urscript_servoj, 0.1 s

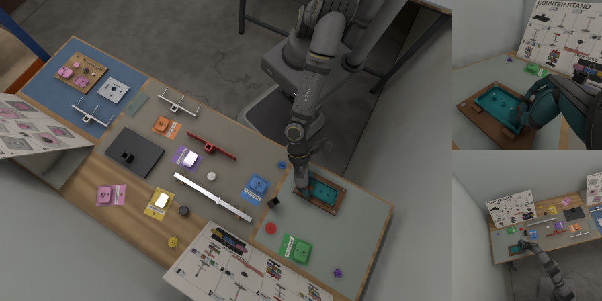R joints -40 32 -3 109 -71 -23 102, 417 388 834, -25 52 -82, 90 45 1, 5, tips 15 26 90, 15 51 92, 6 37 56. Torso joints 470. Base. Camera 704 330 1640, -19 -26 -95, -76 65 -2
servoj([-0.6902, 0.5529, -0.0588, 1.8973, -1.2460, -0.3955, 1.7853])
rq_move(239)
set_thumb([0.015, 0.026, 0.090])
set_index([0.015, 0.051, 0.092])
set_middle([0.006, 0.037, 0.056])
set_torso([0.470])
set_base([0.000, 0.000, 0.0000])

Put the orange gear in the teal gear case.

servoj([-0.6473, 0.4707, -0.0630, 1.9282, -1.4120, -0.4375, 1.9356])
rq_move(235)
set_index([0.015, 0.052, 0.091])
set_middle([0.006, 0.037, 0.060])
